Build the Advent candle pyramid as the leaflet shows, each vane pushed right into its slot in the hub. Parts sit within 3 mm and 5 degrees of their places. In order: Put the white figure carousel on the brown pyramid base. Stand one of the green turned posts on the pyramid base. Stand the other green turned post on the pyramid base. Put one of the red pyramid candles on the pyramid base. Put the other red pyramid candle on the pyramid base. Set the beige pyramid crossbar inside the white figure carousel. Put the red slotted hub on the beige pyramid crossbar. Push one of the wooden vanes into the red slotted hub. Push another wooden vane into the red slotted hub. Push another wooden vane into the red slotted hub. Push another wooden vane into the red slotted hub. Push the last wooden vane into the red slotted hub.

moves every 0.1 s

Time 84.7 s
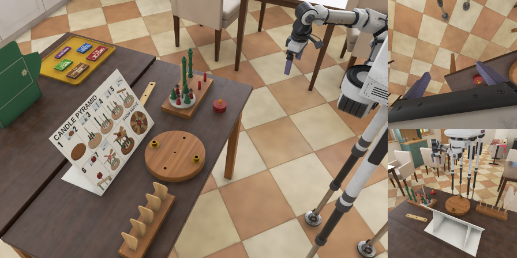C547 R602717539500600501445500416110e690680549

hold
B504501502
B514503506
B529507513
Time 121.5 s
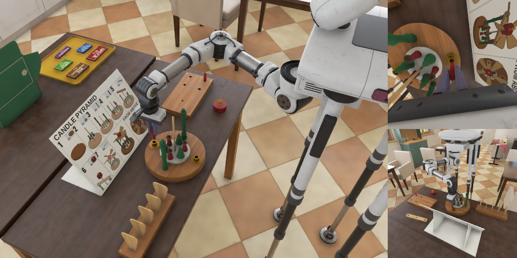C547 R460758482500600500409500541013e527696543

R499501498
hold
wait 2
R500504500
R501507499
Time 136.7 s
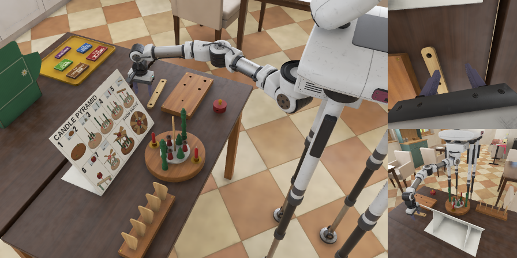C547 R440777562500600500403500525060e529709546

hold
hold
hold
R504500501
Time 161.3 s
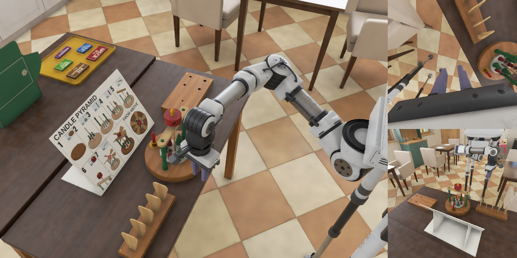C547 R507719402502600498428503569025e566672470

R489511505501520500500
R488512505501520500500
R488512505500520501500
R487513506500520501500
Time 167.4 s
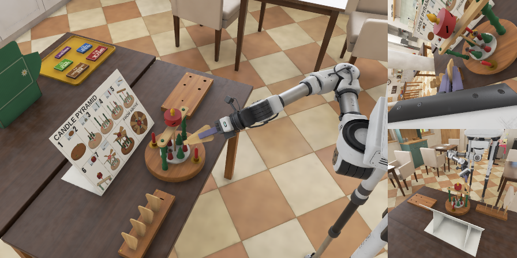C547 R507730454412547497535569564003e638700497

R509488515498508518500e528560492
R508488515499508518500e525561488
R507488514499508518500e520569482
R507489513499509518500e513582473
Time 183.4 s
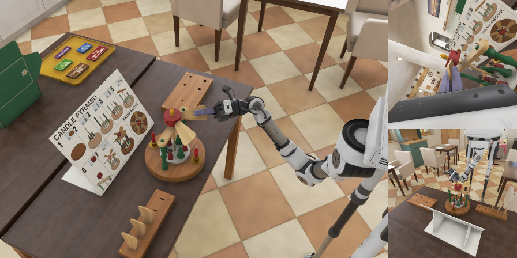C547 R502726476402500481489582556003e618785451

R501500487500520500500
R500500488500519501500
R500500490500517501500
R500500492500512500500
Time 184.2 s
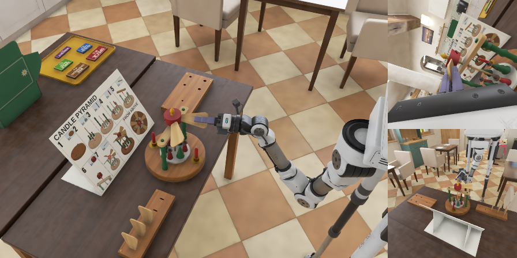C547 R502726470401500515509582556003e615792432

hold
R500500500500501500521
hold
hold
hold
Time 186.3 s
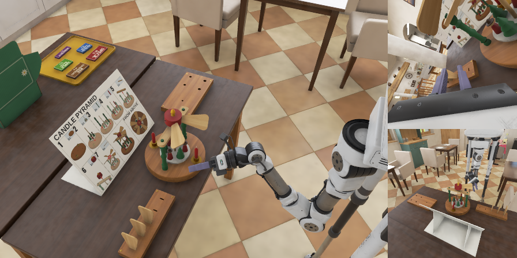C547 R497749426405528486513575565024e614795412

R477513459503490482500
R477510464503491481500
R477506467503492481500
R478503471504493481500
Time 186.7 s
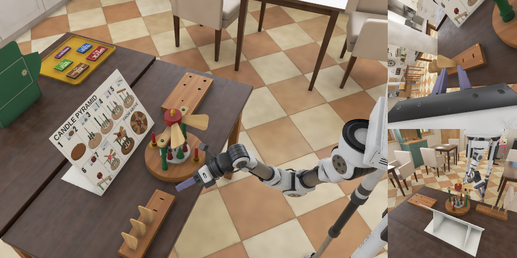C547 R488753411418552477523567571024e599785443

R479501474504493481500
R480499477504494481500
R480497480504495481500
R480496483505496481500
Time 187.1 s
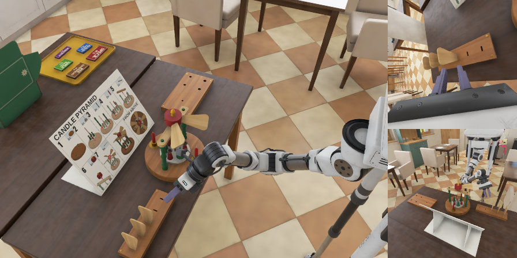C547 R479752401437573475534555577024e575768453

R481495486506496481500
R482494488507496481500
R483494490507496481500
R483496492508497482500e463450491
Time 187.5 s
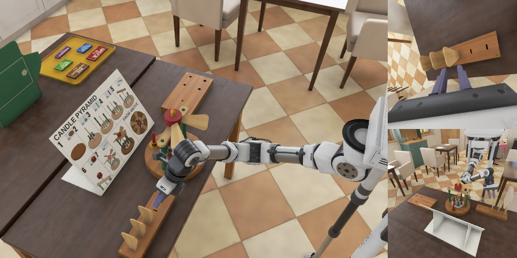C547 R472750396461590480542537583024e556749451

R484498494508496482500e467445493
R484501497509496483500e471443492
R485505498510496483500e475446486
R487516500510496485500e479455482
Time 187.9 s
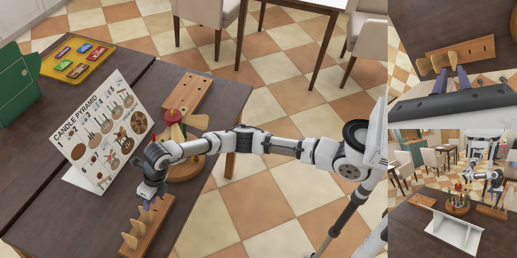C547 R465750393485598490543515589024e544726446

R490525502509496487500e485473479
R493533503506497491500
R496534501503498495500
R499529501
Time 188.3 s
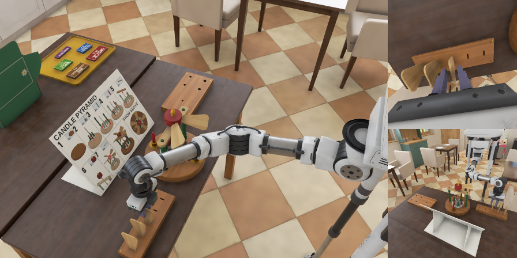C547 R462762394500600499541501591024e539721439

R500519500501500500500
R501510500
hold
hold
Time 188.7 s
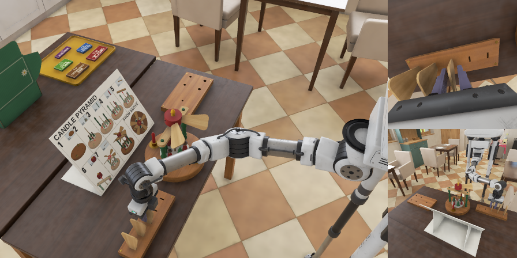C547 R462767394500600500540500591024e540723439

hold
hold
hold
R500499500500500500476
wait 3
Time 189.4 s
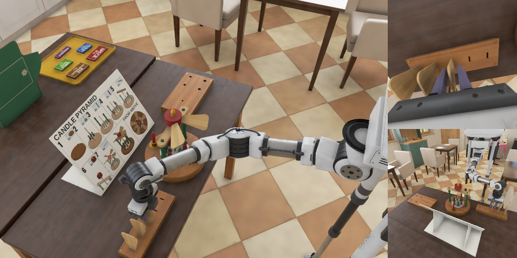C547 R462767394500600500541500591020e540723439

hold
hold
hold
R499494500
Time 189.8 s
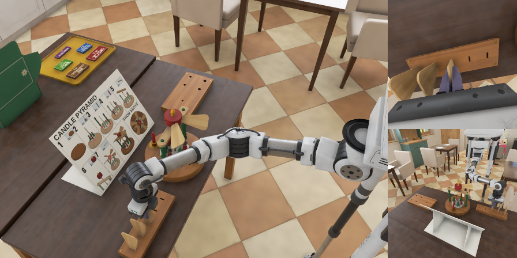C547 R462767394500600500541500591003e540723439

R500487500
R501480502499500501500
R503476506499500502500
R507472515496500505500
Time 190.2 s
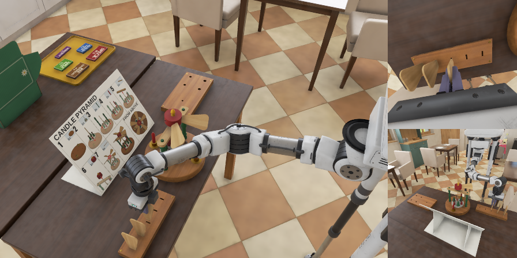C547 R463758396498600499540502591003e540720441

R512468524494499509500e519494543
R516465533491499512500e528496554
R518463536490499513500
R519462537489498513500
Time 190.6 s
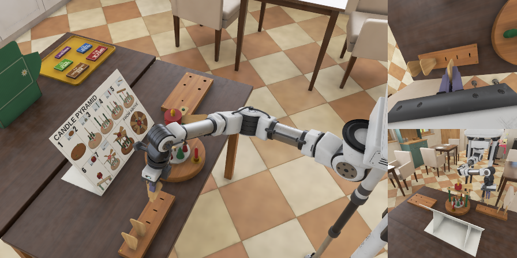C547 R469744409480597487537520591003e550719460

R519463538489498513500
R518463539489498513500
R518463540489498514500
R518464541488498514500
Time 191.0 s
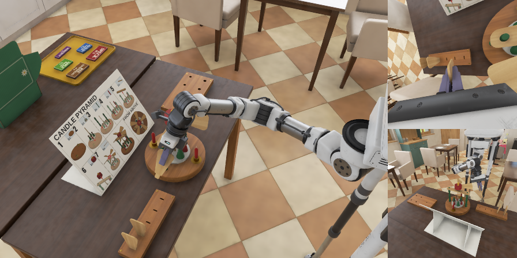C547 R477728425463588471529540587003e566723476

R518465542488498514500e537518522
R518466542487498514500e534521516
R518467543487497514500
R518468544487497514500
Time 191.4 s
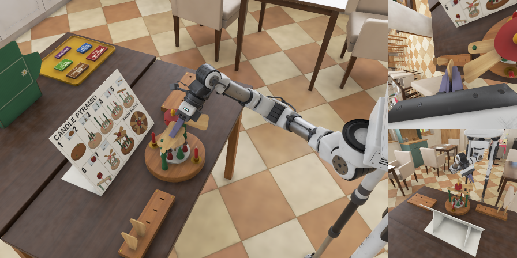C547 R485715443448572455515560579003e580731484

R518470545486497514500
R518472545486496514500
R517475546486496514500
R516479546486495514500
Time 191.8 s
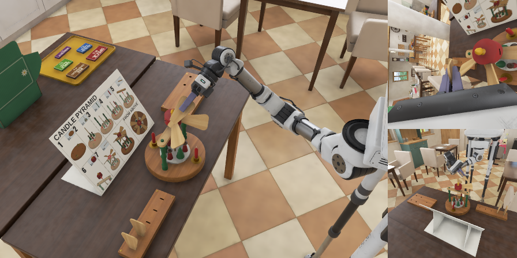C547 R492703461438550440498576565003e591738487

R515484545485494514500
R514490545485493513500
R512496544486493512500
R509504543487491512500e494505495
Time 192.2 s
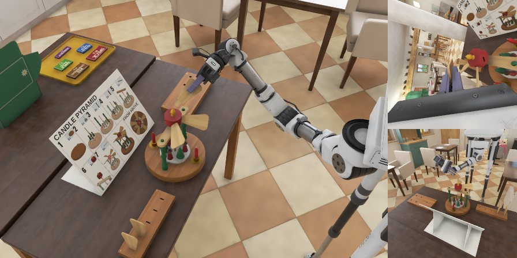C547 R498700480438525425477585547003e594742486

R506514541488490512500
R501528536491488511500
R498537531494488510500
R495540520497489508500
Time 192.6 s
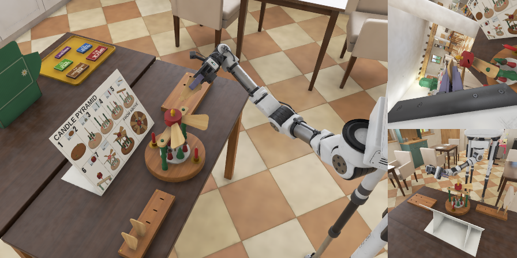C547 R498711494449505414457585531003e589741484

R493537511500492506500
R493529505502495504500
R495520502502497502500
R497510500
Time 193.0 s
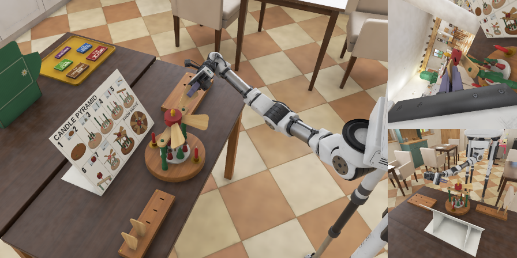C547 R496722496455504411450582528003e583737483

R499504500
hold
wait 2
R499501498500501500500
R498503496500502500500
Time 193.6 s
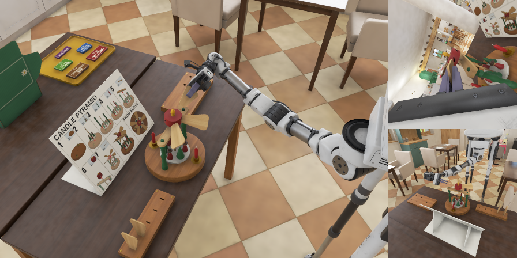C547 R496723496455504411451582529003e583737483

R497504495500502500500
R497503496500502500500
R498502496
R499501496
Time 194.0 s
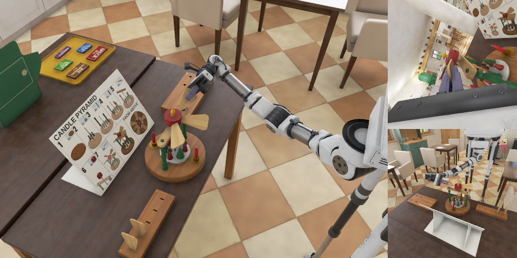C547 R495724494453505412452582530003e584740482

R498500495
R498500495
R497500493
R496500492
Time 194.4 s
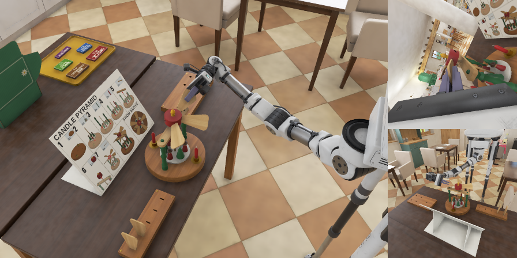C547 R494724492453505412452582530003e584742481

R495500490
R494500489
R494500490
R495500491
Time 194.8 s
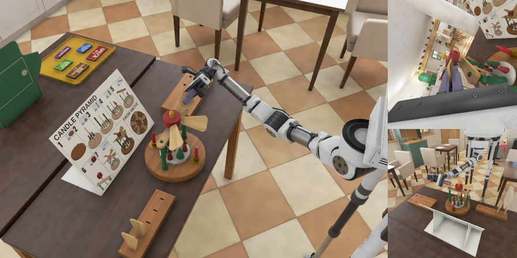C547 R492724488453505412452582530003e584744480

hold
R499500498
hold
hold
R501500500499502501500
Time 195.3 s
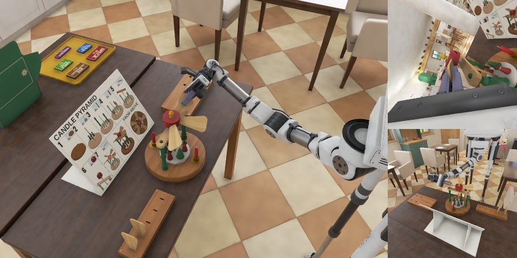C547 R491724487453505412452582530003e584745480

R503501501498505501500
R507502501498509502500
R509502499498512502500
R511502497498515501500
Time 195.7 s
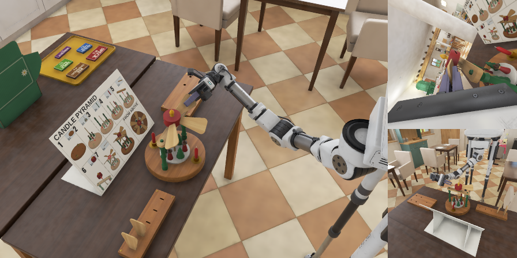C547 R494725487441501420454582535003e590754477

R512501495498518501500
R511501494499519501500
R510500492500519501500
R508500490500518500500
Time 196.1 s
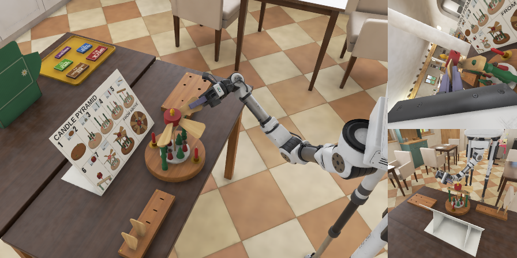C547 R498725484421500439465582545003e602769469

R508500489500518500500
R507500489500518500500
R506500489500518500500
R505500488500518500500
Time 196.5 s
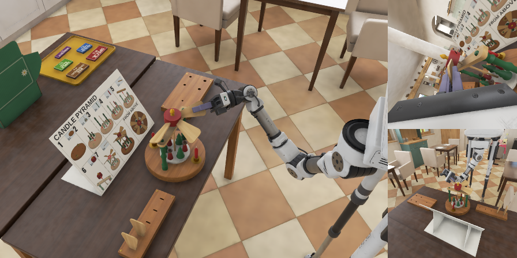C547 R501726480408500461478582553003e609780457

R504500488500519501500
R504500488500519501500
R503500488500519500500
R502500487500518500500
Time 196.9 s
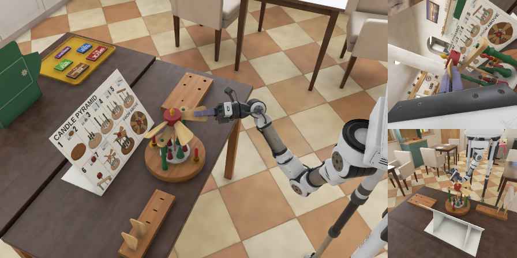C547 R502726475401500488493582557003e612788443

R501500487500518500500
R500500489500517500500
R499500490500515500500
R499500493500511501500
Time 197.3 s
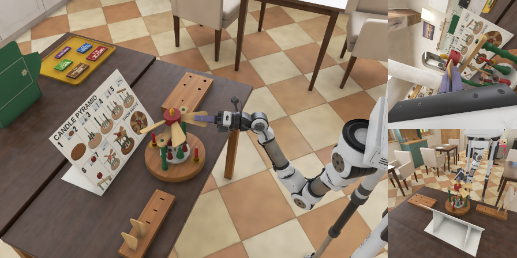C547 R502726471401500510506582557003e612792431

R500500496500507501500
hold
R500500499500501500500
hold
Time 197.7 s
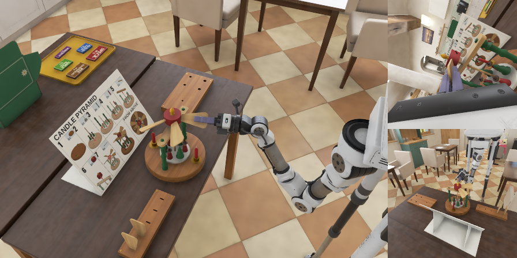C547 R502726470401500515508582556003e612793428

hold
hold
R500500500500500500521
hold
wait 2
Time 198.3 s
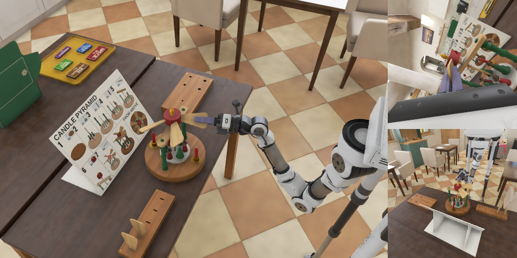C547 R502726470401500515508582557010e612793428

hold
hold
R501500500
R506500499
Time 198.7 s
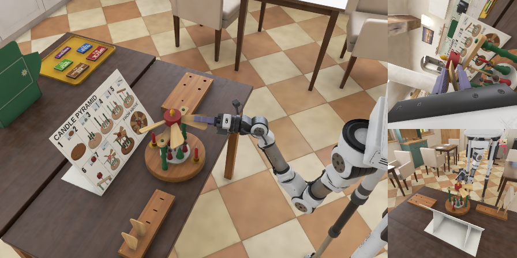C547 R502726470401500515508582557024e612793428

R511501497
R512504491
R511509484501500500500
R507517472503498499500
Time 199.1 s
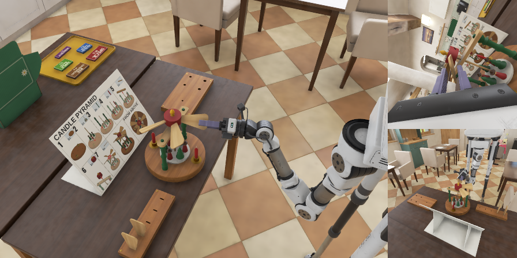C547 R507729465401500515508581557024e614794420

R503523462504495499500
R497526455506492498500
R491527451508491497500
R485526450510490495500
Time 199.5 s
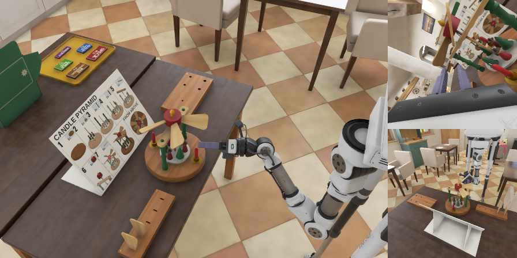C547 R505740446400502504504575566024e619795402

R480524449510488492500
R476520450510487490500
R474517452510487489500
R472513455509488488500
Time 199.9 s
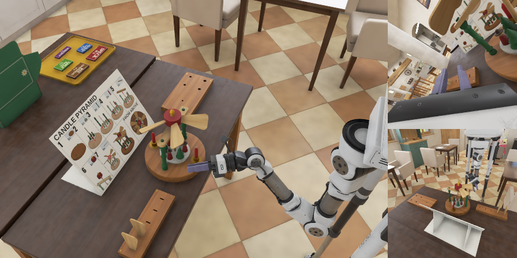C547 R495748426402517488501565576024e618795404

R472510457508489486500
R472506461507489484500
R472504464506490484500e453483564
R472501468504491483500e446474561
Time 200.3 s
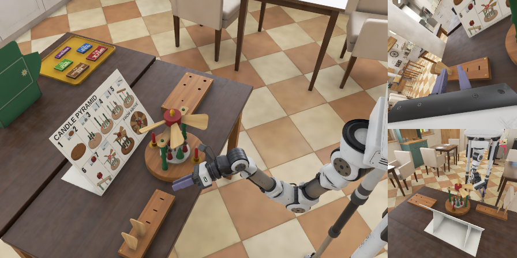C547 R484750410411539477503556583024e603792426

R473500471504492482500
R475497473503493481500
R476496475503495481500
R477494478503496481500
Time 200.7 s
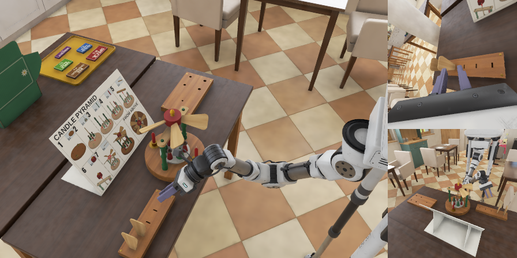C547 R473748399426562472511551586024e579777443

R478494480503496481500
R479493482503498481500
R480494484504499481500
R481494486504500481500
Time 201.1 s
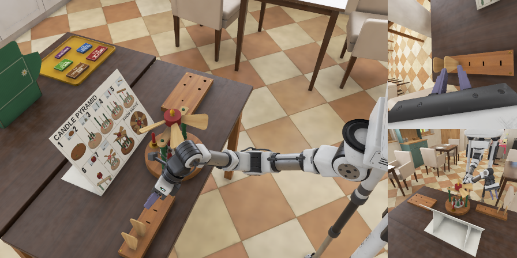C547 R465746392447581474521542588024e559758444

R483495487505500481500
R484496488505501482500e466453486
R486498489506501482500e470451487
R487501491507502482500e474451485
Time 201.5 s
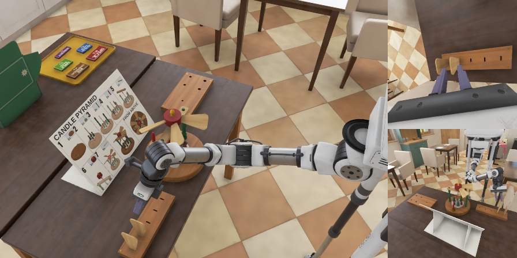C547 R459744387470594481531528591024e544739438

R489504492508503482500e477452480
R491511493509503483500
R493519494509502485500
R498532494509502487500
